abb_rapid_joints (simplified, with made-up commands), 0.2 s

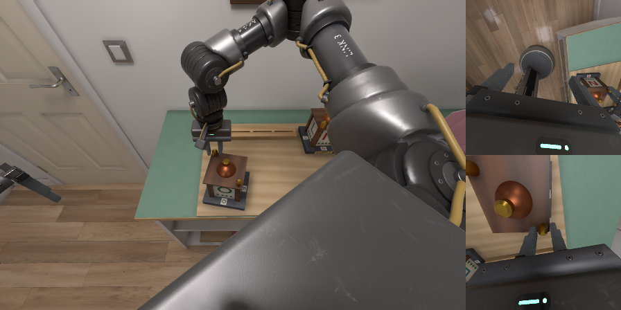R joints 107 31 -116 121 -68 4 33, 450 -217 173, 0 0 -100, 58 82 0, 27. L joints 135 30 -106 134 -67 33 -138, 375 185 361, -1 0 -100, 46 -89 0, 110. Torso joints 813. Base. Head -36 53. Camera 110 -43 660, 48 -35 -80, -59 -81 0
T_ROB_R: MoveAbsJ [106.9,30.8,-116.1,120.7,-67.8,4.1,32.7], v10, fine, tool0;
T_ROB_R: g_MoveTo 26.8;
T_ROB_L: MoveAbsJ [134.9,29.6,-106.4,133.7,-67.2,32.7,-137.5], v10, fine, tool0;
T_ROB_L: g_MoveTo 110.0;
Set_torso [812.7];
Set_base [0.0,0.0,0.0];
Set_head [-36.1,53.5];

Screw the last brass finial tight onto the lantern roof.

T_ROB_R: MoveAbsJ [107.6,30.2,-117.6,121.0,-66.7,3.7,1.3], v30, fine, tool0;
T_ROB_L: MoveAbsJ [134.8,29.6,-106.5,133.8,-67.2,32.6,-137.5], v10, fine, tool0;
Set_torso [813.5];
Set_base [-0.1,0.0,0.0];
